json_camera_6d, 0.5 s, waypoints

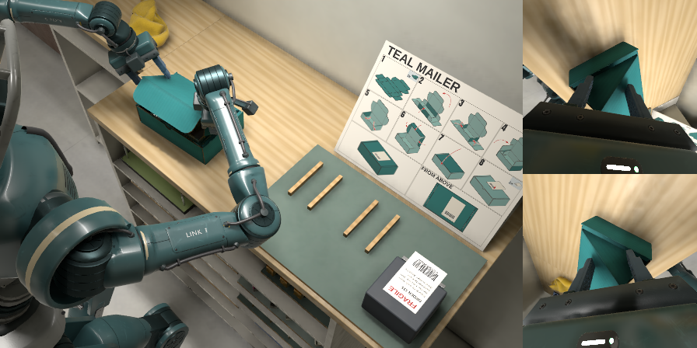R -109 -135 1344, -4 24 97, -7 97 -24, 58. L -268 -238 1419, 38 52 76, 89 -43 -15, 58. Base. Camera 1124, -1 -58 -81
{"right": {"position": [-0.109, -0.135, 1.344], "rotation": [0.996, 0.083, 0.024, -0.075, 0.967, -0.242], "gripper": 0.058}, "left": {"position": [-0.268, -0.238, 1.419], "rotation": [-0.250, -0.737, 0.628, 0.889, -0.431, -0.152], "gripper": 0.058}, "base": [0.000, 0.000, 0.000]}

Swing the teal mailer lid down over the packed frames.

{"right": {"position": [-0.108, -0.135, 1.345], "rotation": [0.996, 0.083, 0.021, -0.076, 0.966, -0.247], "gripper": 0.057}, "left": {"position": [-0.301, -0.245, 1.389], "rotation": [-0.449, -0.612, 0.651, 0.866, -0.477, 0.149], "gripper": 0.108}, "base": [0.000, 0.000, 0.000]}
